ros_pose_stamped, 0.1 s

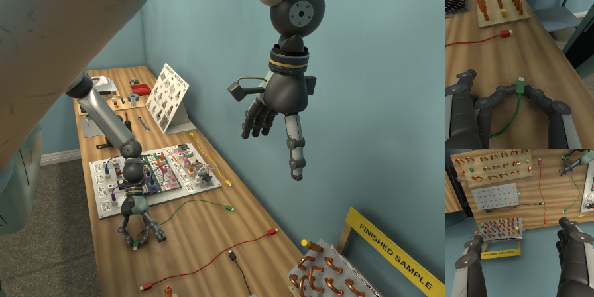R 540 -147 522, 0 0 -100, 0 100 0, 126, tips 0 -75 145, 23 74 147, 0 74 147, -23 74 147. L 286 176 18, -14 -74 -66, -96 26 -8, 9, tips 0 15 143, 23 -80 144, 0 -11 145, -23 -88 140. Base. Camera 262 -539 807, 34 78 -53, 92 -38 5
right_pose: {position: {x: 0.5401, y: -0.1468, z: 0.5219}, orientation: {x: -0.001, y: -1.000, z: 0.001, w: 0.001}}
right_gripper: {position: 0.1261}
right_thumb: {thumb_x: 0.0000, thumb_y: -0.0753, thumb_z: 0.1451}
right_index: {index_x: 0.0230, index_y: 0.0736, index_z: 0.1467}
right_middle: {middle_x: 0.0000, middle_y: 0.0736, middle_z: 0.1467}
right_ring: {ring_x: -0.0230, ring_y: 0.0736, ring_z: 0.1467}
left_pose: {position: {x: 0.2859, y: 0.1763, z: 0.0176}, orientation: {x: 0.541, y: -0.733, z: 0.279, w: 0.304}}
left_gripper: {position: 0.0087}
left_thumb: {thumb_x: 0.0000, thumb_y: 0.0150, thumb_z: 0.1433}
left_index: {index_x: 0.0230, index_y: -0.0795, index_z: 0.1442}
left_middle: {middle_x: 0.0000, middle_y: -0.0114, middle_z: 0.1453}
left_ring: {ring_x: -0.0230, ring_y: -0.0879, ring_z: 0.1399}
base: {forward: 0.0000, left: 0.0000, turn_left: 0.000}

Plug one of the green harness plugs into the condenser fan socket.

right_pose: {position: {x: 0.5403, y: -0.1467, z: 0.5219}, orientation: {x: 0.000, y: -1.000, z: 0.000, w: 0.001}}
left_pose: {position: {x: 0.2850, y: 0.1766, z: 0.0192}, orientation: {x: 0.544, y: -0.738, z: 0.270, w: 0.293}}
left_gripper: {position: 0.0000}
left_thumb: {thumb_x: 0.0000, thumb_y: 0.0159, thumb_z: 0.1433}
left_index: {index_x: 0.0230, index_y: -0.0812, index_z: 0.1437}
left_middle: {middle_x: 0.0000, middle_y: -0.0105, middle_z: 0.1454}
left_ring: {ring_x: -0.0230, ring_y: -0.0888, ring_z: 0.1400}
base: {forward: -0.0001, left: 0.0000, turn_left: 0.000}
